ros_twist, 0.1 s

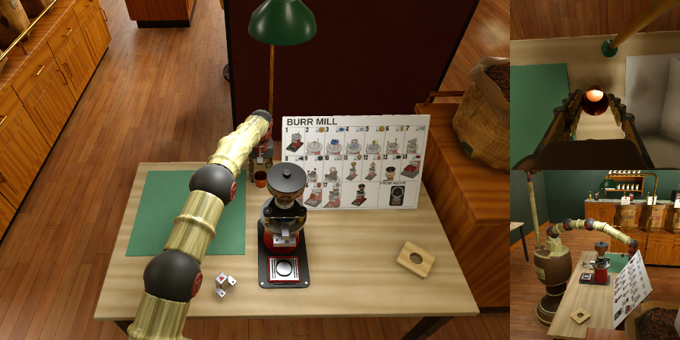R 241 -798 52, -1 1 -100, -85 -53 1, 53. Base. Camera -226 -37 1084, 36 -56 -75, -85 -53 -1

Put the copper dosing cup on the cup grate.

twist: {linear: {x: 0.004, y: 0.013, z: 0.069}, angular: {x: 0.00, y: 0.00, z: 0.00}}
gripper: {position: 0.043}
cmd_vel: {linear: {x: 0.000, y: 0.000}, angular: {z: 0.00}}
